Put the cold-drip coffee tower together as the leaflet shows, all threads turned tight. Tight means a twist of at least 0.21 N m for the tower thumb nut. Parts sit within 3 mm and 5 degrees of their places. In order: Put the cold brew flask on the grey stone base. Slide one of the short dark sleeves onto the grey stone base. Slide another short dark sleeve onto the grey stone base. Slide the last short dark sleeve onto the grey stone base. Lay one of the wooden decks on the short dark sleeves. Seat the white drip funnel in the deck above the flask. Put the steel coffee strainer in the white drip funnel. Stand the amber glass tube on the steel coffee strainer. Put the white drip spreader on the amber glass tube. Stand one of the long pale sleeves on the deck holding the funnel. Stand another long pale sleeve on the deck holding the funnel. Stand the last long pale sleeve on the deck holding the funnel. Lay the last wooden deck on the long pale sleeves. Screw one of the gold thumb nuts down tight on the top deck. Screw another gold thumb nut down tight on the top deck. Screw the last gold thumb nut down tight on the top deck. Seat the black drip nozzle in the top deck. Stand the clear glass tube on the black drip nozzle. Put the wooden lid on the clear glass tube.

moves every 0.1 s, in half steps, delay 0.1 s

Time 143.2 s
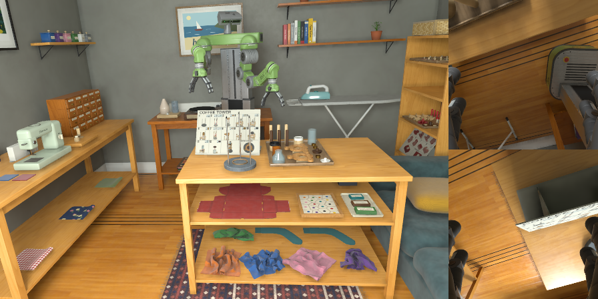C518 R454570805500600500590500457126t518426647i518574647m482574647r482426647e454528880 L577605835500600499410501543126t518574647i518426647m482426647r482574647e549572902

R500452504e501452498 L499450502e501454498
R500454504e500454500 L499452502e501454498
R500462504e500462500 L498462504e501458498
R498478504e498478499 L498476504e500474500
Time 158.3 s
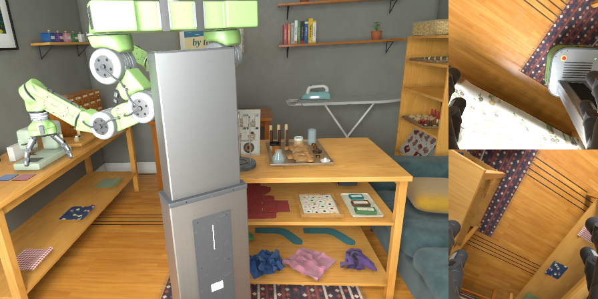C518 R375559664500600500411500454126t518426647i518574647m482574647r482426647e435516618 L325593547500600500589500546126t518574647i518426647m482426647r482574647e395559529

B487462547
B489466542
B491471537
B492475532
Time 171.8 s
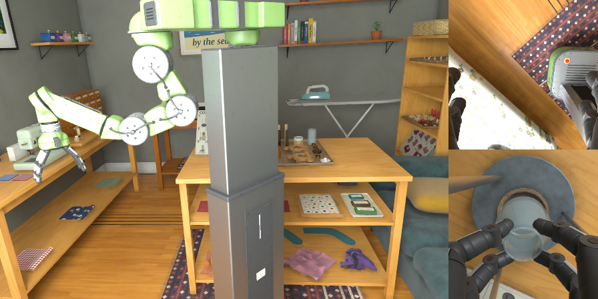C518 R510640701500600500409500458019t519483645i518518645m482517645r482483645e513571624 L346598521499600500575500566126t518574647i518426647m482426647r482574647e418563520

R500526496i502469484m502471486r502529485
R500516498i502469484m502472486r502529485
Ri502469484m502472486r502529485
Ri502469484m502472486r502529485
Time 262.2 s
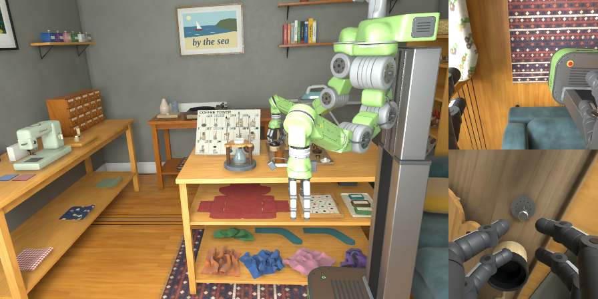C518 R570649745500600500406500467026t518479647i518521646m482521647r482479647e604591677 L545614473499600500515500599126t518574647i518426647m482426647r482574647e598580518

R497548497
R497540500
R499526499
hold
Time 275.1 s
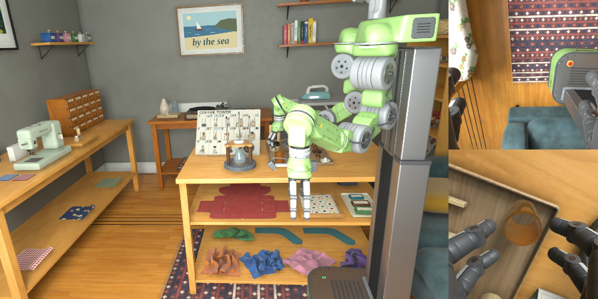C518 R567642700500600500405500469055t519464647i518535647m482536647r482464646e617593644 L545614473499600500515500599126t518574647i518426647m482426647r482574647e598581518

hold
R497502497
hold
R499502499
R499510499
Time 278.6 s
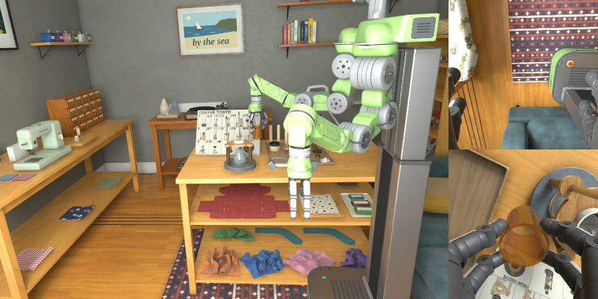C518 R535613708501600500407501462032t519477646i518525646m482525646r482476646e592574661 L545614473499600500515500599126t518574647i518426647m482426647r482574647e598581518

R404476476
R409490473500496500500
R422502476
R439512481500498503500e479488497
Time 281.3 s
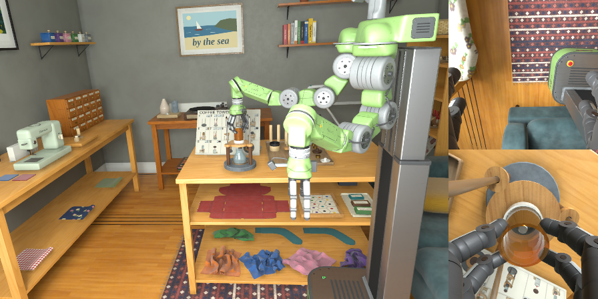C518 R510615700500600500409500459032t519477646i518525646m482525646r482476646e573568662 L545614473499600500515500599126t518574647i518426647m482426647r482574647e598581518

hold
R496502499
hold
R494504500
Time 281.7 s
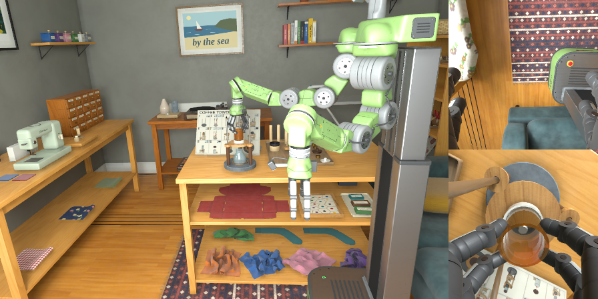C518 R510615700500600500409500459032t519477646i518525646m482524646r482476646e573568662 L545614473499600500515500599126t518574647i518426647m482426647r482574647e598581518

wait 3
R496506499t499514495i501479493m501480493r501519493
Rt500502499i500496499m500496499r500504499
R497508500t500499500i500501500m500501500r500499500
Rt500499500i500501500m500501500r500499500
Rt500499500i500501500m500501500r500499500
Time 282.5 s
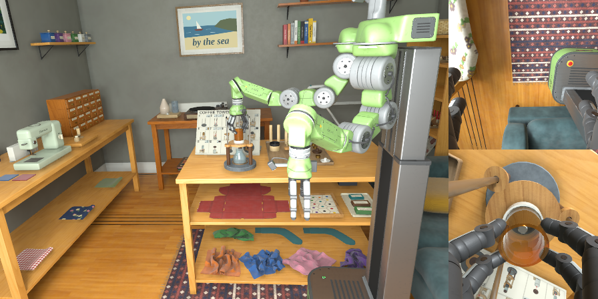C518 R510616700500600500409500459036t519475646i518527646m482527646r482475646e573568662 L545614473499600500515500599126t518574647i518426647m482426647r482574647e598580518

R496504499501498499500t500498500i500502500m500502500r500498500
R496486499t500492500i500507500m500507500r500492500
R496462499500500500500t499490500i500508500m500509500r500490500
R494434500t499493500i500505500m500506500r500494500
R501420501t499498500m500502500
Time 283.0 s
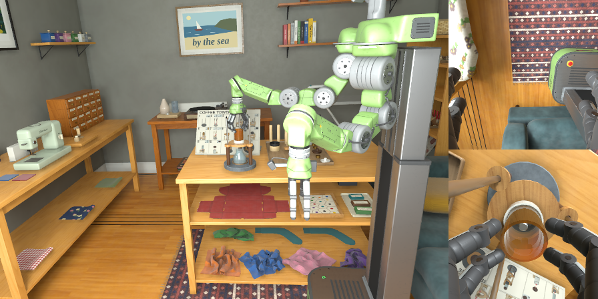C518 R510612700500600501409500459049t519468646i518532646m482532646r482468646e573566662 L544614473499600500515500599126t518574647i518426647m482426647r482574647e598581518

R529426510
R562448518500502497500
R588480527
R600506535
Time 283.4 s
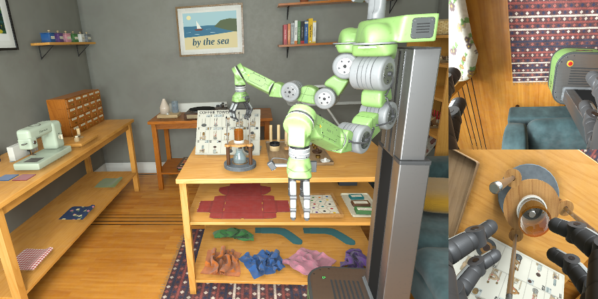C518 R517597702499600501409500459053t518466646i518534646m482535646r482466646e577559663 L544615473499600500515500599126t518574647i518426647m482426647r482574647e598580518

R603526538499502499500
R600536538
R600544538498502496500
R597548535
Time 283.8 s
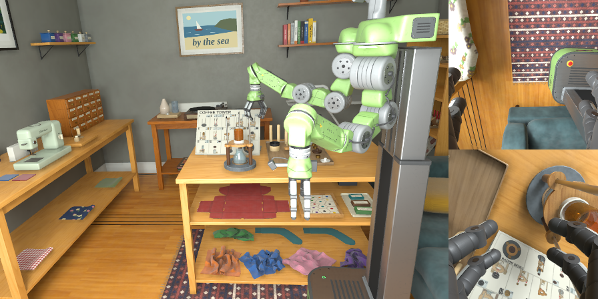C518 R538600710498600501408499460053t518466646i518534646m482534646r482466646e592564662 L545614473499600500515500599126t518574647i518426647m482426647r482574647e598580518

R597554532500502497500
R597556530500504497500e568520483 Le513498509
R598558525
R596558521
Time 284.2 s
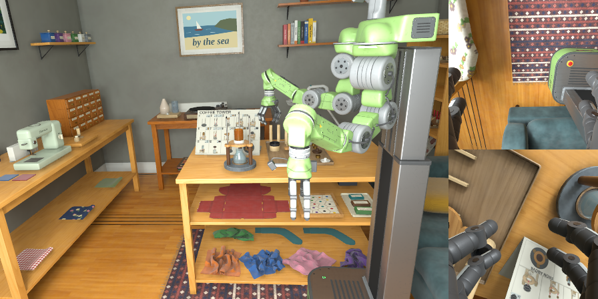C518 R558610717499600500408499462053t518466646i518534646m482534646r482466646e604570660 L545614473499600500515500599126t518574647i518426647m482426647r482574647e598581518

R596562515501502499500
R596560510501504499500
R595562501
R595562496500502497500
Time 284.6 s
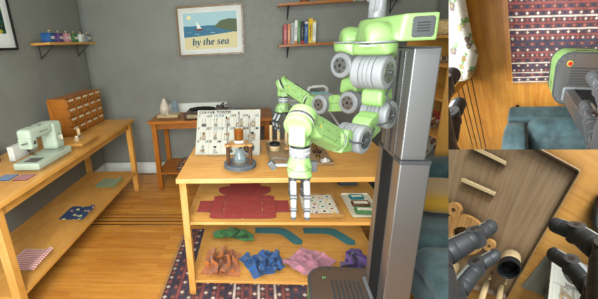C518 R579621721499600500407500463053t518466646i518534646m482534646r482466646e615577655 L545614473499600500515500599126t518574647i518426647m482426647r482574647e597581518

R597562487500502497500
R595560480
R593558473499502499500
R591558466
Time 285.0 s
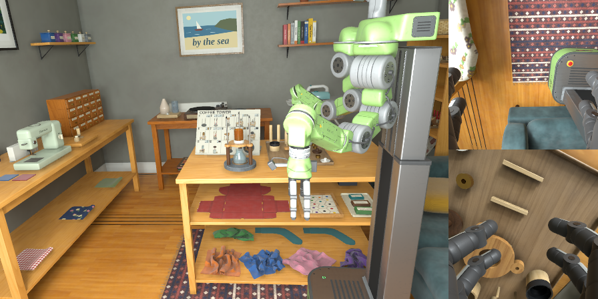C518 R599633719500600500406500465053t518466646i518534646m482534646r482466646e624584647 L545614473499600500515500599126t518574647i518426647m482426647r482574647e597581518

R591556458501504499500
R586554451
R579548447500502497500
R569546449
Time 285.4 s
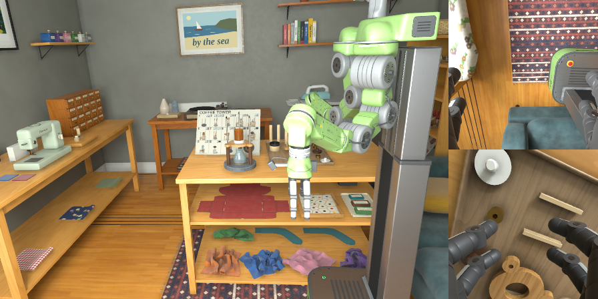C518 R618644711499600500406499466053t518466646i518534646m482534646r482466646e629588634 L545614473499600500515500599126t518574647i518426647m482426647r482574647e597581518

R553542456
R535536467
R516522482
hold
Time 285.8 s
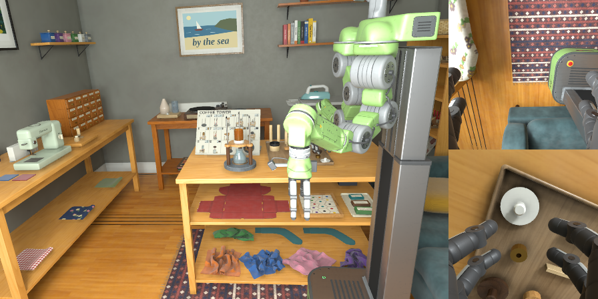C518 R630653702500600500406500467053t518466646i518534646m482534646r482466646e630590624 L545614473499600500515500599126t518574647i518426647m482426647r482574647e597581518

R499502499
hold
R499502499500502500500t500502500i500497500m500497500r500502500
R497512497t500508500i500492500m500492500r500508500
R497522497t500506500i500495500m500495500r500505500
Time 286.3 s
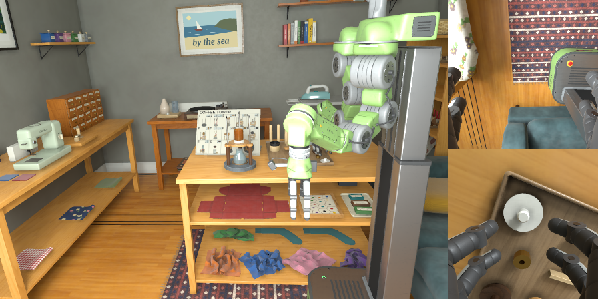C518 R631654701500600500406500467051t518467646i518533646m482533646r482467646e630590624 L545614473499600500515500599126t518574647i518426647m482426647r482574647e597581518

R499528499t500506499i500491498m500491498r500509499
R497528500t500501500i500499500m500499500r500501500
R497528497t500504501i500496501m500496501r500504501
R497524497t500503501i500497501m500497501r500503501
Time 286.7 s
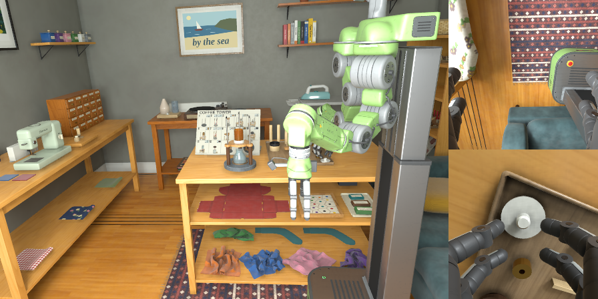C518 R631659701500600499405500467038t518473646i518526646m482526646r482474646e630592624 L545614473499600500515500599126t518574647i518426647m482426647r482574647e597581518

R499516499t500504500
Rt500507498i500490497m500490497r500510497
Rt500515495i500479493m500479493r500520493e499486501
Rt500499500i500500501m500500501r500500501
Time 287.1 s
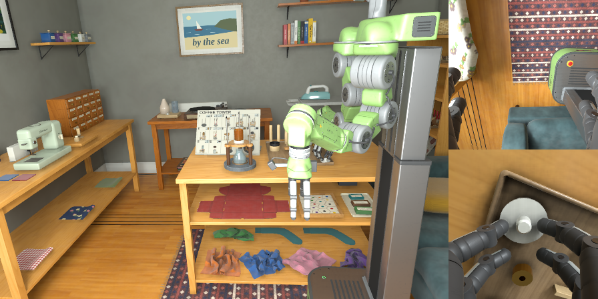C518 R631661701500600499405500467024t518480646i518520645m482520645r482480645e630593624 L545614473499600500515500599126t518574647i518426647m482426647r482574647e597581518

R497502497t500495502
Rt500492503i500511504m500511504r500489504
R496494499t500497501i500505501
R496476499i500504500m500502500
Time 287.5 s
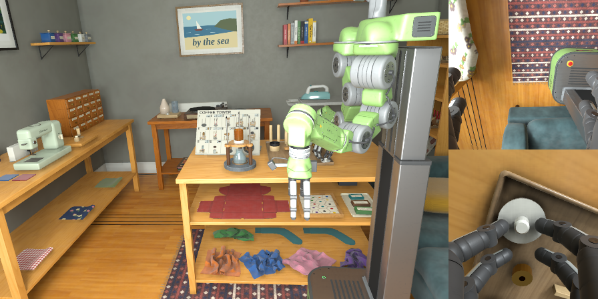C518 R631661701500600500405500467028t518477647i518521647m482521647r482479647e630592624 L545614473499600500515500599126t518574647i518426647m482426647r482574647e597581518

R497462500501500501500i500501500
R499460499
R497470497i500499500
hold
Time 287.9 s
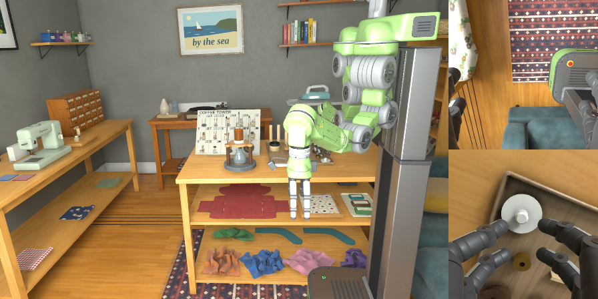C518 R631654701499600500405500467030t518477647i518523647m482522647r482478647e630590623 L545614473499600500515500599126t518574647i518426647m482426647r482574647e597581518

R496498499
hold
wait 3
R497500497
R500498497
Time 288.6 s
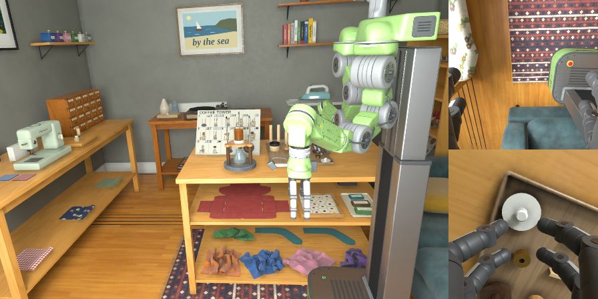C518 R631653701499600500405499467030t518477647i518523647m482522647r482478647e630590623 L545614473499600500515500599126t518574647i518426647m482426647r482574647e597581518

hold
hold
R496502499
R496500499
R499488507501502499500
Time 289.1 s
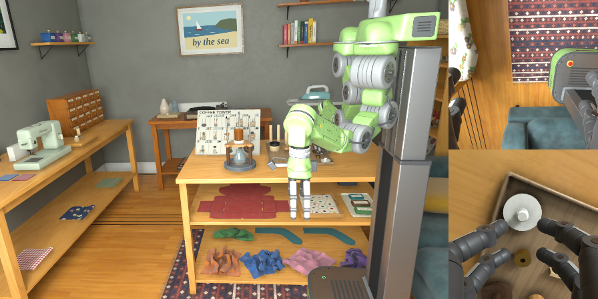C518 R632652701499600500405499467030t518477647i518523647m482522647r482478647e630589623 L545614473499600500515500599126t518574647i518426647m482426647r482574647e597581518

R500472518500504497500
R485472535500514497500
R466484545500526500500
R473512519500532500500
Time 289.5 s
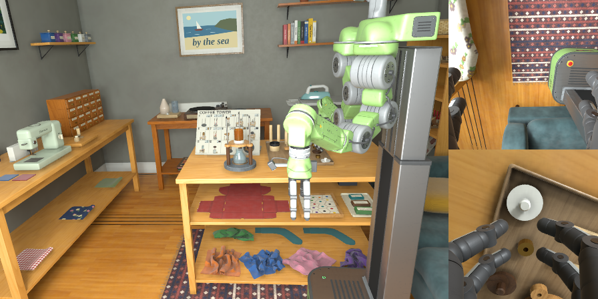C518 R631648705501600500404501471030t518477647i518523647m482522647r482478647e630589627 L545614473499600500515500599126t518574647i518426647m482426647r482574647e597581518

R494536479500530500500
R516536458500522500500
R525518460500512500500
R518506476
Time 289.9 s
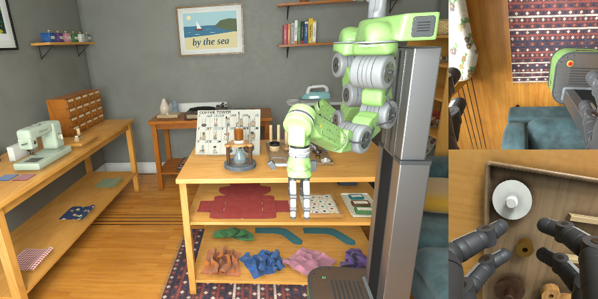C518 R629652704501600500400501491030t518477647i518523647m482522647r482478647e630591627 L544614473499600500515501599126t518574647i518426647m482426647r482574647e597581518

R505504488
R499502499500500500500
R497502500
R499504499
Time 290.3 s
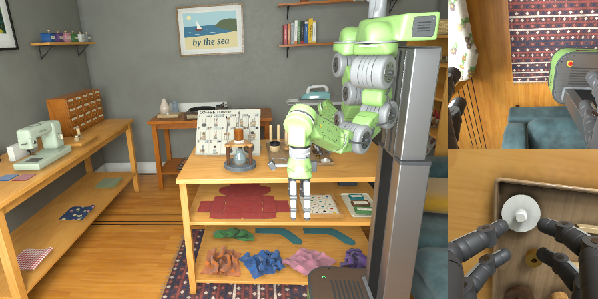C518 R632653701500600500400500493030t518477647i518523647m482522647r482478647e630591624 L545614473499600500515500599126t518574647i518426647m482426647r482574647e597581518

R499518499
R500536500
R501544501
R500540500501500501500
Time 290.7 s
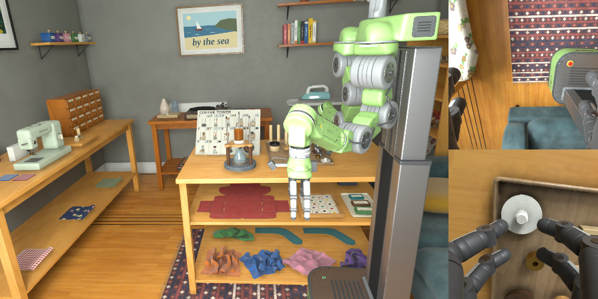C518 R632656701500600500400500493030t518477647i518523647m482522647r482478647e630592624 L545614473499600500515500599126t518574647i518426647m482426647r482574647e597581518

R499524499
R499510499
hold
hold
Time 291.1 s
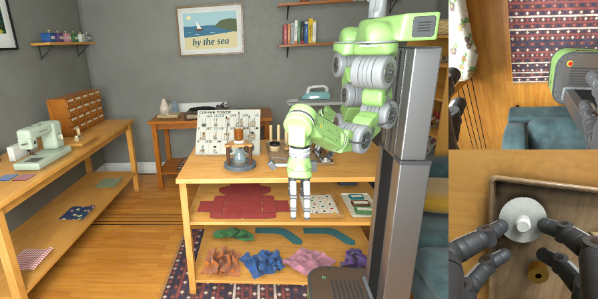C518 R633661702500600500400500493030t518477647i518522647m482522647r482478647e630594624 L545614473499600500515500599126t518574647i518426647m482426647r482574647e597581518

Rt500502500i500497500m500497500r500503500
Rt500508500i500492500m500492500r500508500
Rt500510500i500491500m500491500r500509500
Rt500508497i500489496m500489496r500512496
Rt500515493i500478490m500478490r500523490
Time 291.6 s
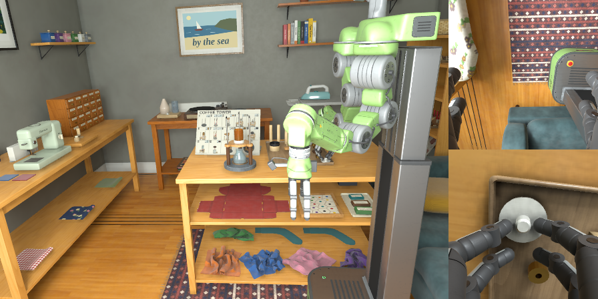C518 R633661702500600500400500493018t518484647i518517647m482517647r482483647e630594624 L545614473499600500515500599126t518574647i518426647m482426647r482574647e597581518

Rt500520490i500471485m500472485r500528485
R496500499t500517493i500476489m500481491r500519491
R496488499t500511496i500485495m500492497r500508497
R494472500t500507498i500489497m500496499r500504499
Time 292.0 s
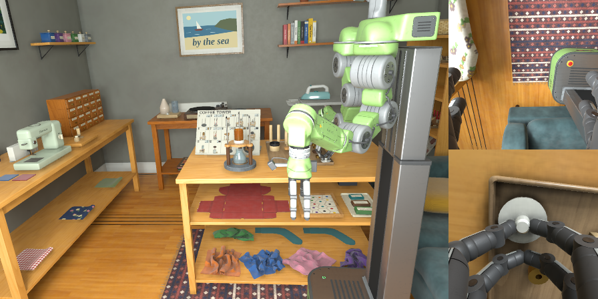C518 R633662702500600500400500493010t518487645i518513645m482505642r482495642e630594624 L545614473499600500515500599126t518574647i518426647m482426647r482574647e597581518

R473456516i500489496
R444448530
R420446539499496499500
R408446541499494499500
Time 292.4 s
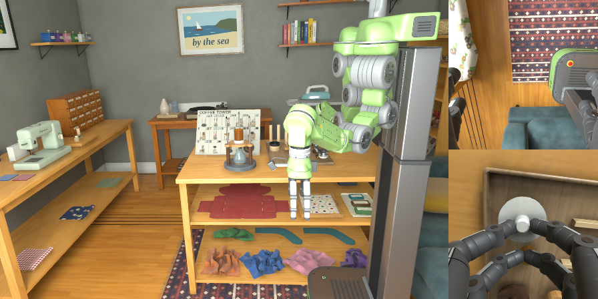C518 R628653705500600501400500493011t518486646i518513646m482506643r482494644e630592627 L545614473499600500515500599126t518574647i518426647m482426647r482574647e597581518

R402444536500482500500t500509496i500487495m500494497r500506497
R398442530499468501500t500512495i500484493m500491496r500509496
R399440523499458501500t500514494i500481491m500488494r500512494
R401438519499454501500t500515493i500479490m500486493r500514493
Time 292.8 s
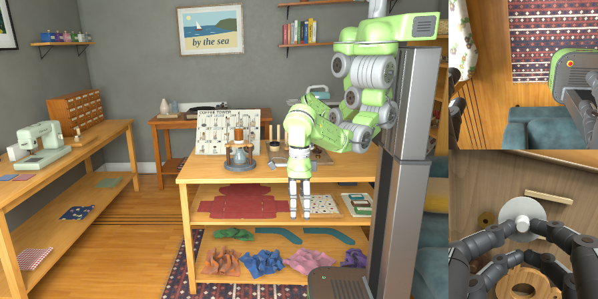C518 R609642712501600500402501481011t518486646i518513646m482506643r482494643e628589638 L545614473499600500515500599126t518574647i518426647m482426647r482574647e597581518

R400438513500452503500t501514494i500480491m500487494r500513494
R401436509501448501500t501511495i500484493m500492496r500508496
R403436504500446500500t500513494i500481491m500489494r500511494
R401436500500446500500t500507497i500489495m500496498r500504498e461464538
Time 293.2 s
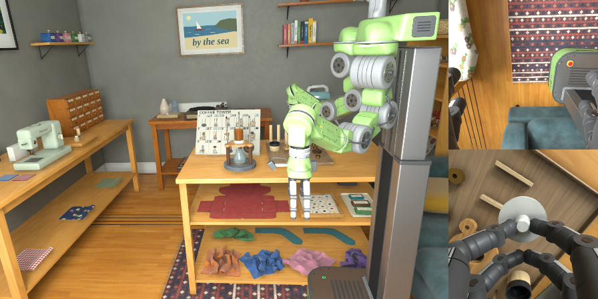C518 R589629715501600500414501449010t519487646i518513646m482506643r482494643e621582648 L544614473499600500515500599126t518574647i518426647m482426647r482574647e597581518

R399434496499446501500
R399434493499444501500
R400436489499444501500t500509496i500487495m500494497r500506497e455458530
R401438485501444501500t500511495i500484493m500491496r500509495
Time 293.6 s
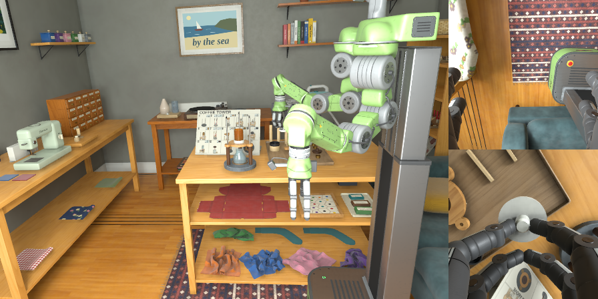C518 R569615715501600500440500420011t519486646i518513646m482506643r482494644e610573656 L544614473499600500515500599126t518574647i518426647m482426647r482574647e597581518

R400440481501446501500t500510496i500486494m500492497r500508496
R399440478499448501500t500509497i500487495m500494498r500506498
R398444476499450501500t500511495i500484493m500491496r500509496
R395450474501452501500t500513494i500481492m500488494r500512494
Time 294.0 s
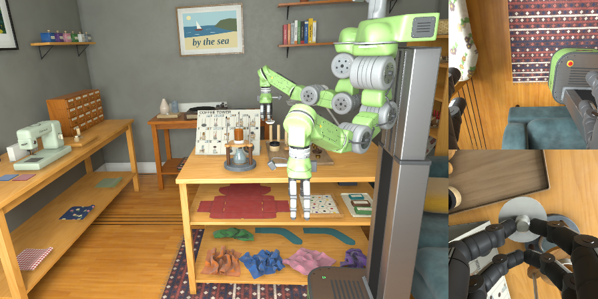C518 R549602712501600500475500403011t519487646i518513646m482506643r482494643e598563660 L545614473499600500515500599126t518574647i518426647m482426647r482574647e597581518

R393458470501454501500t500515493i500479490m500486492r500514492
R392466465500458503500t500517492i500476488m500483491r500517491e445452505 Le513498509
R389486466500470503500t500518491i500473486m500481489r500519489
R389508466500484503500
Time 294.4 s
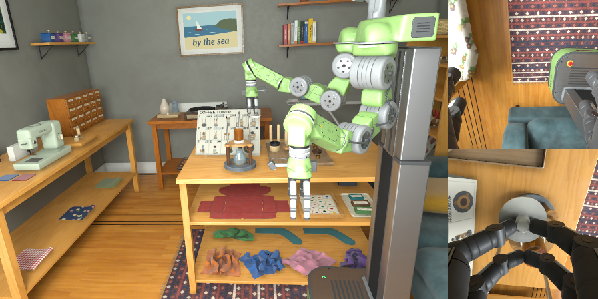C518 R528592706501600500508500400010t519487646i518513646m482505643r482495643e584553662 L544614473499600500515500599126t518574647i518426647m482426647r482574647e598581518

R403540473501494501500
R424560483501498501500m500482490
R451570492
R473560500
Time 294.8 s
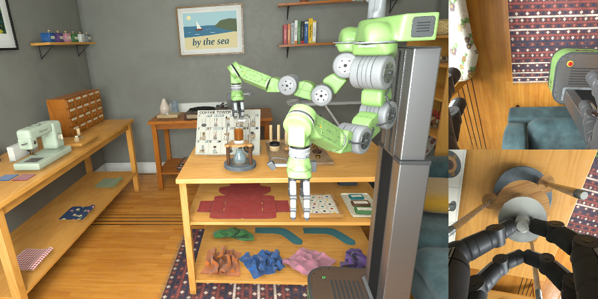C518 R509597700502600500516500401010t519487646i518513646m482505643r482495643e571552663 L544614473499600500515500599126t518574647i518426647m482426647r482574647e598581518

R489540501
hold
Rt500516492i501477488m500484491r500516491
R494506500t500510496i501485494m500492497r500508497
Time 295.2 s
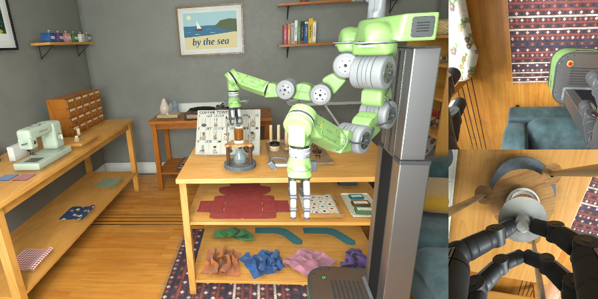C518 R506605700501600500516500401010t519487646i518513646m482505643r482495643e569557663 L545614473499600500515500599126t518574647i518426647m482426647r482574647e598581518

R494506500t500507497i501489496m500496498r500504498
Ri501489496
R494506500i501489496m500496498
R493512499i501489496
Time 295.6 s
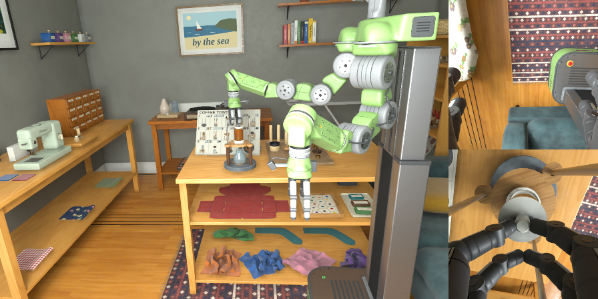C518 R506605700500600500516500401011t519486646i518513646m482506643r482494644e569557663 L544614473499600500515500599126t518574647i518426647m482426647r482574647e598581518

R492514501i501489495
R492514501i501488495
R494516500500500500500i501488495
R496516499i501489496
